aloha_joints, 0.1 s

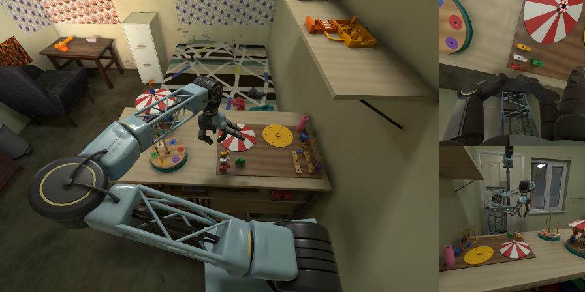R joints -80 72 -92 121 70 79 45, 568 175 229, 2 -8 -100, 10 -99 8, 18, tips 0 -22 176, 30 120 161, 0 19 178, -30 124 157. Torso joints 535. Camera 15 198 899, 61 -5 -79, -8 -100 0
[-1.393, 1.251, -1.605, 2.106, 1.229, 1.377, 0.780, 0.12, 0.000, -0.022, 0.176, 0.030, 0.120, 0.161, 0.000, 0.019, 0.178, -0.030, 0.124, 0.157, 0.535]

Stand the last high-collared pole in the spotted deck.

[-1.307, 1.248, -1.610, 2.156, 1.227, 1.357, 0.725, 0.11, 0.000, -0.022, 0.175, 0.030, 0.124, 0.158, 0.000, 0.020, 0.178, -0.030, 0.124, 0.157, 0.536]
